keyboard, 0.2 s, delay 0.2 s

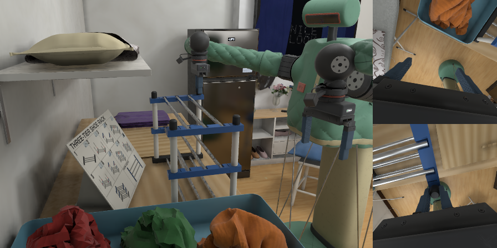R 54 260 1332, 0 100 0, -23 0 97, 23. L 345 284 714, 0 100 0, -40 0 92, 110. Base. Camera 590, 0 30 95, 100 1 0

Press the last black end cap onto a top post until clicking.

R> f3 w1 z19
